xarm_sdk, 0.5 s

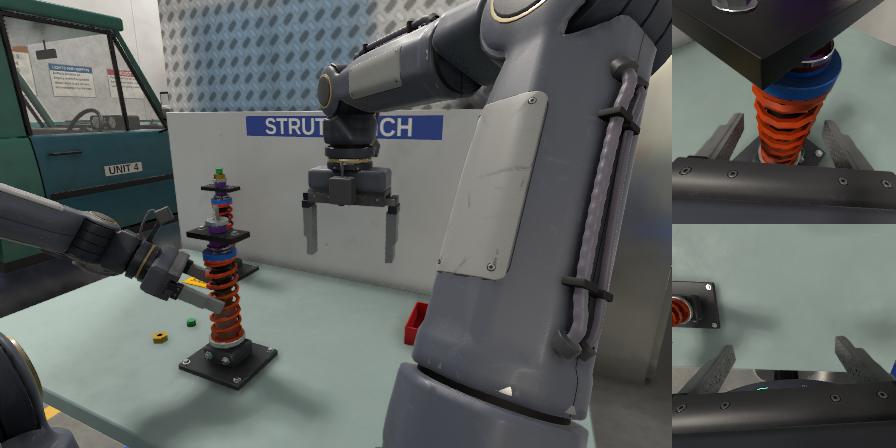R 445 -34 259, 0 0 -100, 0 -100 0, 110. L 458 217 143, 43 -73 -53, -86 -51 0, 86. Base. Camera -92 -199 455, 91 32 -27, 33 -95 -1
right.set_servo_cartesian([444.6, -34.3, 258.8, 179.9, 0.0, 0.0])
right.set_gripper_position(850)
left.set_servo_cartesian([458.4, 217.5, 142.9, 179.7, -57.9, -59.3])
left.set_gripper_position(665)
base.move(0.0, 0.0, 0.0)

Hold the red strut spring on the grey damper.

right.set_servo_cartesian([444.5, -34.3, 258.9, 180.0, 0.0, 0.0])
left.set_servo_cartesian([464.2, 207.7, 141.3, 179.9, -57.9, -59.4])
left.set_gripper_position(356)
